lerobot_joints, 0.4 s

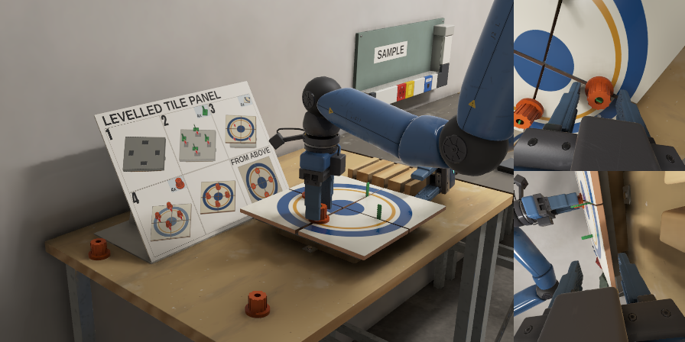R joints 18 7 56 72 -101 -31, 403 -103 70, -1 98 -18, 0 -18 -98, 52. L joints -9 8 91 0 -99 -156, 481 153 82, 0 0 -100, -27 96 0, 52. Torso joints 835. Base. Camera -206 1079 579, 64 -69 -34, -74 -68 0
{"right_j1.pos": 18.2, "right_j2.pos": 6.5, "right_j3.pos": 55.5, "right_j4.pos": 71.6, "right_j5.pos": -101.0, "right_j6.pos": -31.3, "right_grip.pos": 56, "left_j1.pos": -8.8, "left_j2.pos": 7.9, "left_j3.pos": 90.6, "left_j4.pos": 0.1, "left_j5.pos": -98.7, "left_j6.pos": -155.5, "left_grip.pos": 55, "t1.pos": 835.4, "forward.pos": 0.0, "left.pos": 0.0, "turn_left.pos": 0.0}

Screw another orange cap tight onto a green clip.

{"right_j1.pos": 18.2, "right_j2.pos": 6.5, "right_j3.pos": 55.6, "right_j4.pos": 71.7, "right_j5.pos": -101.0, "right_j6.pos": -31.3, "right_grip.pos": 56, "left_j1.pos": -5.9, "left_j2.pos": 7.8, "left_j3.pos": 95.3, "left_j4.pos": 0.1, "left_j5.pos": -103.2, "left_j6.pos": -150.1, "left_grip.pos": 55, "t1.pos": 835.4, "forward.pos": 0.1, "left.pos": 0.1, "turn_left.pos": 0.0}
